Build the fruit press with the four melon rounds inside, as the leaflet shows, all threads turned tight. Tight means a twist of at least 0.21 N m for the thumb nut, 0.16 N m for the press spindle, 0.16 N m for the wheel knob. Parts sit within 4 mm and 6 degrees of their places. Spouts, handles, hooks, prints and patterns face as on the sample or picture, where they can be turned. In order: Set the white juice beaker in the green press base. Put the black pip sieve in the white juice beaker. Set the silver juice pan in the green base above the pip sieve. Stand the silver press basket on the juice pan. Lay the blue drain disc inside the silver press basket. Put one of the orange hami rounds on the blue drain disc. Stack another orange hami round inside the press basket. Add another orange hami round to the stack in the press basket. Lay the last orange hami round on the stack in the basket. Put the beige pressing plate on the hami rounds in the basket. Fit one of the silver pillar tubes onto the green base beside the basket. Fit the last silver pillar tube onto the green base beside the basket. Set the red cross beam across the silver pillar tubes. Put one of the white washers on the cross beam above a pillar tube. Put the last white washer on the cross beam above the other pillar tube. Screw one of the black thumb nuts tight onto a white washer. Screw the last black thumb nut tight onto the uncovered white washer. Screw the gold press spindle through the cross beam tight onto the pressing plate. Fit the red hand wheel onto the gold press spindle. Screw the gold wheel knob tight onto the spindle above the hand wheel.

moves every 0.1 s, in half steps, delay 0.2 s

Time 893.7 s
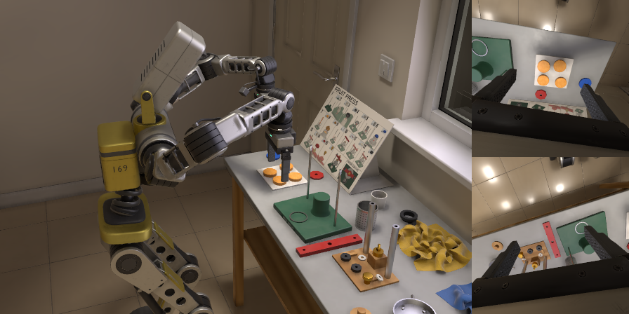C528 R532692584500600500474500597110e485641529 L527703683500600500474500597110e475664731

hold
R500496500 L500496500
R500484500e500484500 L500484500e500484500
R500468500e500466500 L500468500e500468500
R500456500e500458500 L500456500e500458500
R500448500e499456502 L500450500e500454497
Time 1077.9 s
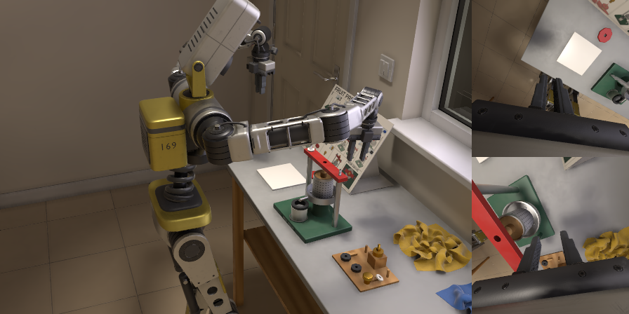C528 R604712628488599502599512511034e567651570 L524688723500600500562500421012e460657745

R564534421493556507500
R553536413491558509500
R541536406490558507500
R527536401490558507500
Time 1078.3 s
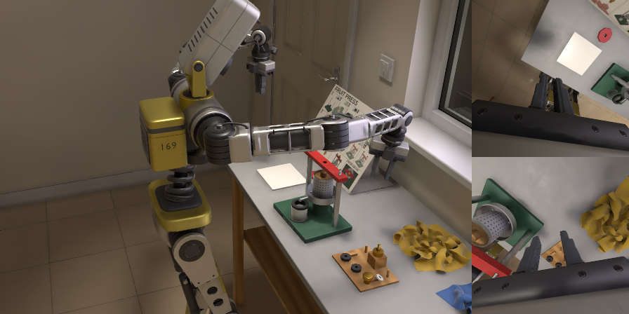C528 R618719611483598503593517468034e567658571 L524688723500600500562500421012e460657745

R515534397490556507500
R503534396490554507500
R490532397490552507500e493502424
R480534397488550506500e491498420
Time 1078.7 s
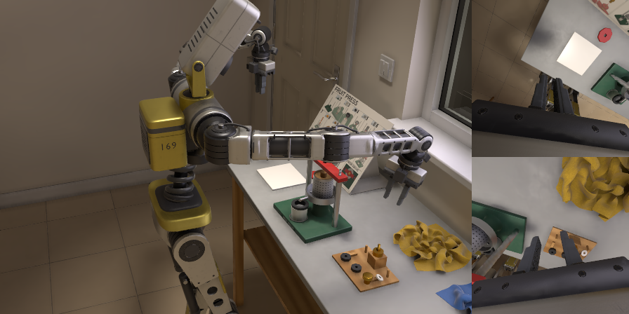C528 R622727589478598504570518430034e567662561 L524688723500600500562500421012e460657745

R478534398488548506500
R475538401489550509500
R473548404487552511500
R471556410486554509500
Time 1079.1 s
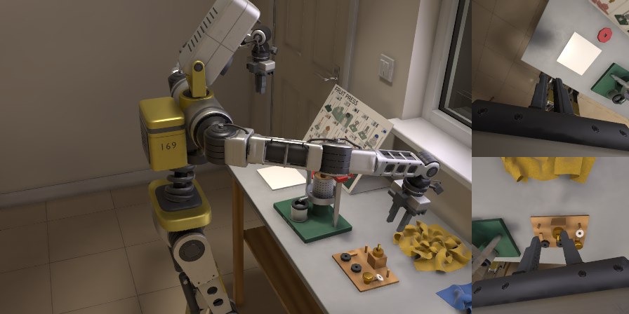C528 R618735566474597504537514408034e564663545 L524688723500600500562500421012e460657745

R469564426484554508500
R469568443484550508500
R476560468488538506500
R483544486492526504500
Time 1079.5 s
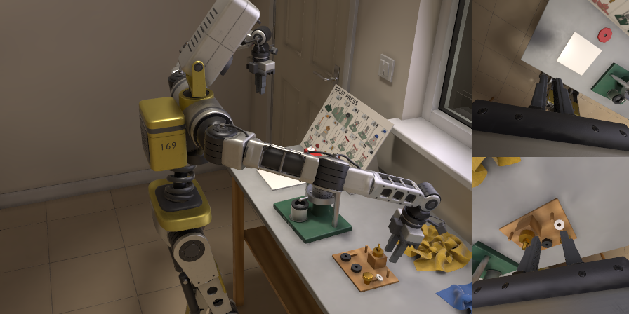C528 R611749549469595505497504400034e561670537 L524688723500600500562500421012e460657745

R492522497
R497506500
R500500500500500500500
hold
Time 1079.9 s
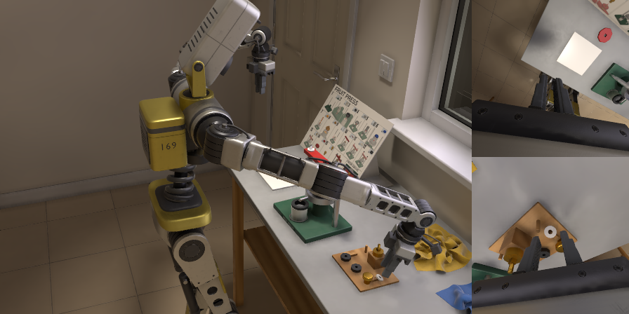C528 R609755548468595505485500401034e561673537 L524688723500600500562500421012e460657745

hold
R499512502500500507500
R496524502501500513500
R489530505502500511500
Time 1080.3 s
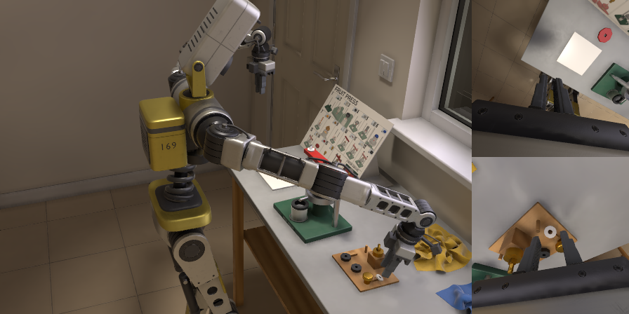C528 R609756547466594505485500401034e561675540 L524688723500600500562500421012e460657745

R488530503
R492520501502500501500
hold
hold
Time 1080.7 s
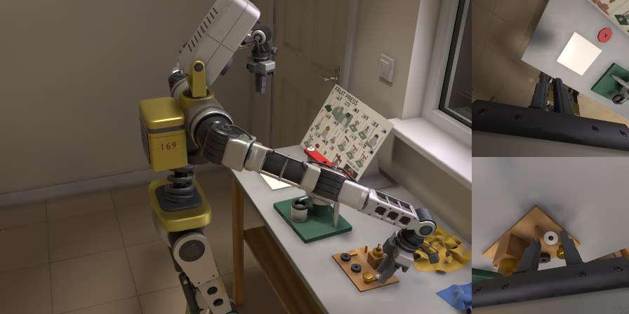C528 R606762548461592507484500401034e562681546 L524688723500600500562500421012e460657745

R500500500500500500486
hold
R500500500
R500500500500500500497
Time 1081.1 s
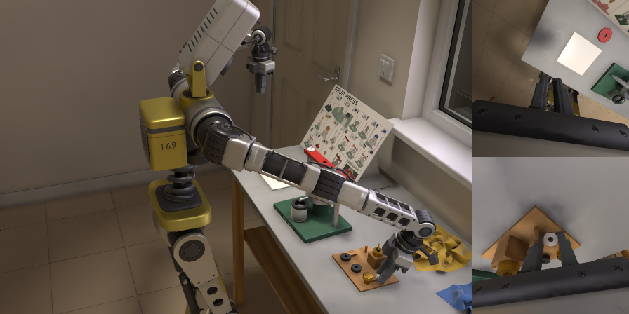C528 R606762548461592507484501401022e562681546 L524688723500600500562500421012e460657745

hold
R500500500500500500497
R500500500500500500497
R500500500500500500497
R500500500500500500497
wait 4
R500480500
R502458501501496498500
R500438507507486493500
R494424518512478487500
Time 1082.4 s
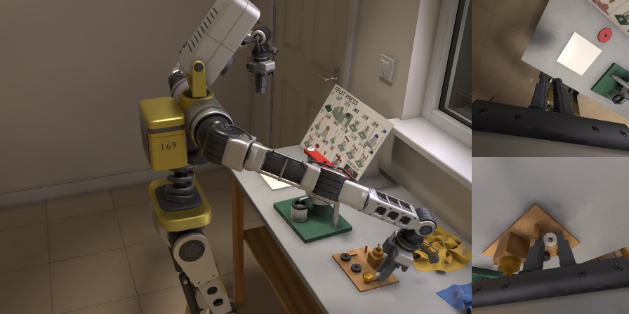C528 R607756548462592506487502401022e562677542 L524688723500600500562500421012e460657745

R488414531516472482500
R483412544517468480500e468434438 Le500502500
R479418556516466482500
R473424565514466481500
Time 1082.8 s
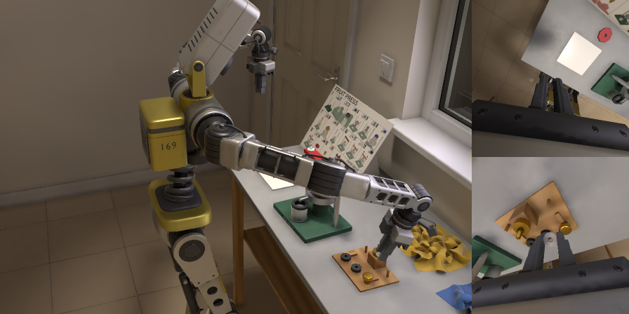C528 R604739554472596510507512401022e556662526 L524688723500600500562500421012e460657745

R470428569514466481500
R470430572513468482500
R469436577511468481500
R468438578510468480500
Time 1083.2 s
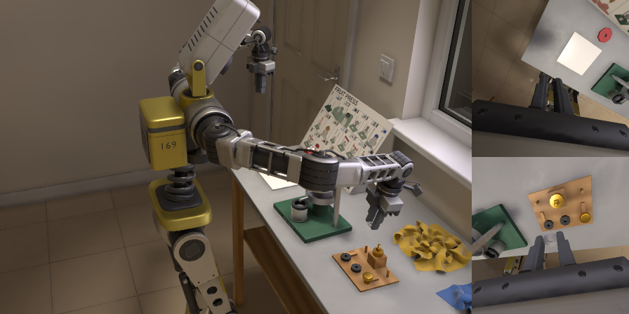C528 R598723569484598514534518408022e551655519 L524688723500600500562500421012e460657745

R466440579507468480500
R466444579507468480500e503474510
R468446583508468479500e505472514
R468446583506466477500e511472523
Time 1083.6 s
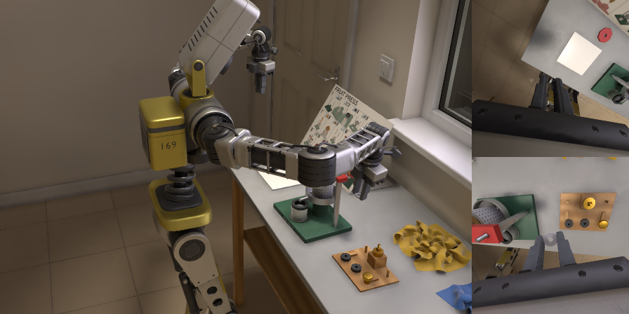C528 R590708589498598518561515422022e550650519 L524688723500600500562500421012e460657745

R468454578505466476500
R470466572505466476500
R477486555502472480500
R488504533501478486500
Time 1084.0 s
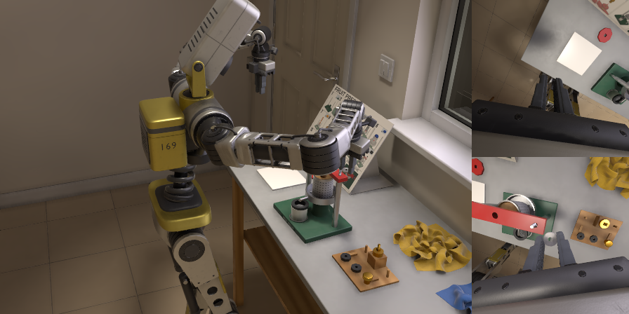C528 R583699605511597522581505441022e553645524 L524688723500600500562500421012e460657745

R494510515500488493500
hold
R500502500
R501500498500500500500
